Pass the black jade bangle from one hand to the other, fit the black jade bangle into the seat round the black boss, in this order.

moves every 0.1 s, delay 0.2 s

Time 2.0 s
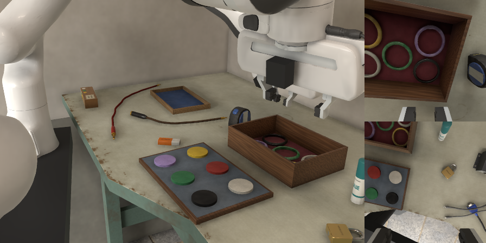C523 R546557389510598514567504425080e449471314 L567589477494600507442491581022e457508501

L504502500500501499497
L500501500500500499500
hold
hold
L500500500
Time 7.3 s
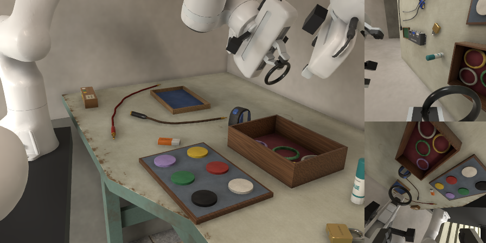C523 R562546427469576557454541421080e463484370 L557553452549550429473587541007e438494536

R495498517504513510500 L494477489484500490500
R493498517504513510500 L494476489484500490500
R492499516504512510500 L495477489484500490500
R491500514504511509500e491496500 L495480491485500491500
R492500511503508506500 L496485493488500493500
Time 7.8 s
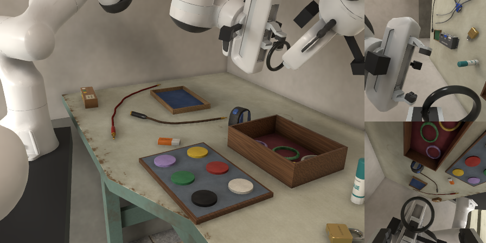C523 R559545436470565570429534438080e461483369 L553540447556518419490598516007e444518554

R495499507502505503500 L498491495492500496500
L499497496496501498500
L500499499
R500501501500500500500 L501500500499500500500
hold
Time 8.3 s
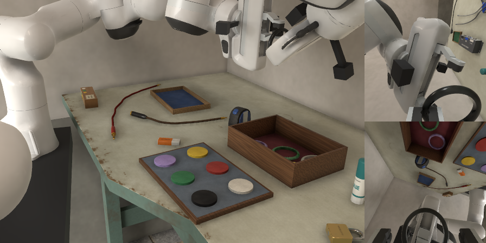C523 R556544440473561574422531445080e459482369 L552535445557504418498600503007e447533557

R500500500 L500501500
hold
R498500503
R495500507500501501500
R493499511
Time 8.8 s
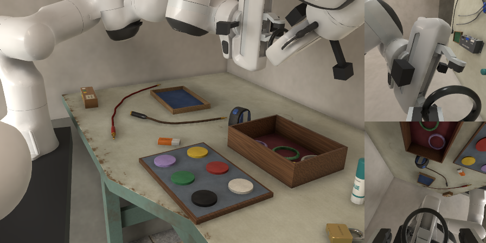C523 R556545440473561574422531446080e459482369 L552535445557504418498600503007e447534557

R493499511501501500500
R494500509 L500500500
R496500505
R499499502
hold
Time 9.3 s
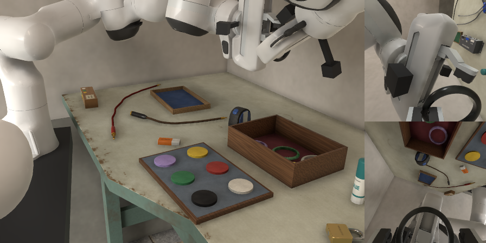C523 R553544445473560575421531447080e457481369 L552535445557504418498600503007e447534557

R500500500500500500460
R500500500500500500460
R500500500500500500460
hold
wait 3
R500500500500501500460
